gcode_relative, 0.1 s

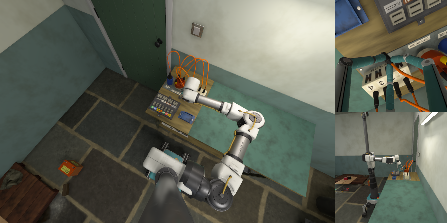R 556 127 128, 24 10 -97, 78 57 25, 12, tips 0 -20 200, 8 1 197, -9 1 197. Base. Camera 44 23 1068, 32 17 -93, 47 -88 0

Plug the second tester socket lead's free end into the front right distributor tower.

G91 G1 X5.9 Y8.4 Z10.4 A2.6 B-3.1 C-1.6 S13.6
